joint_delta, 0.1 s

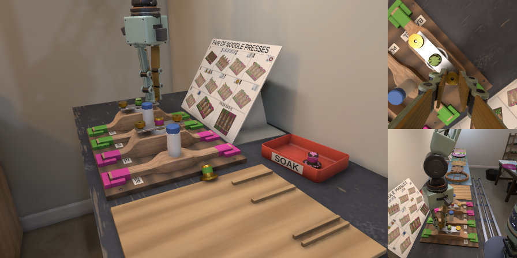R joints -16 36 121 0 22 -113, 649 176 100, 0 0 -100, 78 63 0, 25. Torso joints 146. Camera 398 -697 329, 38 85 -37, 90 -42 -3

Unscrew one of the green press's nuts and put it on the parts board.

R500500500500501307491
